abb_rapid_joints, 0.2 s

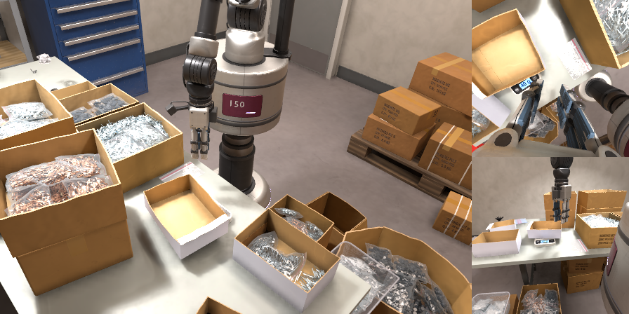R joints 17 40 114 0 26 75, 442 -130 934, 0 0 -100, -100 5 0, 36. Torso joints 135. Camera 1356 -57 1623, -79 3 -62, 0 100 5
MoveAbsJ [17.5,39.6,114.1,0.1,26.0,75.4], vmax, fine, tool0;
g_MoveTo 36.1;
Set_torso [134.7];

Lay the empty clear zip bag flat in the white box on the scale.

MoveAbsJ [22.3,37.5,118.5,0.0,23.9,88.2], vmax, fine, tool0;
